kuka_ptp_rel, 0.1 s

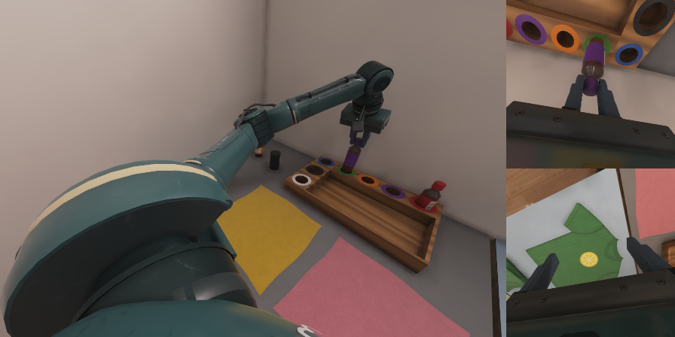R joints 124 64 -84 118 -58 113 -118, 320 -267 261, 0 0 -100, 0 100 0, 110. L joints 89 38 -66 69 67 -92 34, 642 297 174, 40 4 -92, -14 99 -1, 22. Torso joints 279. Base. Camera 78 73 423, 45 68 -58, 83 -56 0

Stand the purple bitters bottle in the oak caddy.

R: PTP_REL {A1 -0.67, A2 0.62, A3 -0.31, A4 1.09, A5 -0.64, A6 -0.83, A7 -0.01}
L: PTP_REL {A1 -0.30, A2 -3.02, A3 -0.31, A4 -1.53, A5 -0.60, A6 0.71, A7 0.30}
L: GRIP(16.2)
SET_torso({t1 7.4})
